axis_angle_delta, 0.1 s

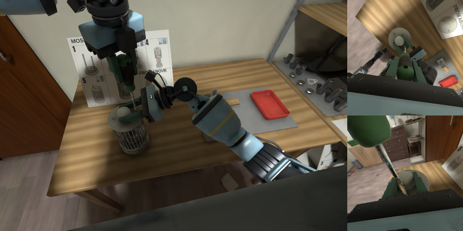R 511 75 946, 1 95 -31, 100 -2 -1, 40. L 508 32 1097, 2 2 -100, 57 -82 -1, 33. Base. Head -12 52. Camera 172 -15 1338, 60 -13 -79, -21 -98 0

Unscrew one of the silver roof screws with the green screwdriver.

right position: 0.0 0.0 0.0; rotation: 0.04 -0.72 0.69 0.1; gripper: 0.1
left position: -0.1 0.0 0.0; rotation: 0.00 0.02 -1.00 27.0; gripper: 0.0
base: 0.0 0.0 0.0
